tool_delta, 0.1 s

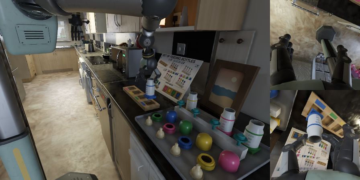R 88 246 776, 14 94 30, -90 0 43, 34, tips 0 -27 144, 23 81 144, 0 25 146, -23 81 144. L -411 31 1102, 0 100 1, 63 1 -77, 126, tips 0 76 145, 23 -74 147, 0 -74 147, -23 -74 147. Base. Camera 1331, 0 37 93, 100 0 0

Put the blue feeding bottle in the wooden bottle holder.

R500500499500500500486t500512497i500500500m500481494r500500500 L500500500 B500500500
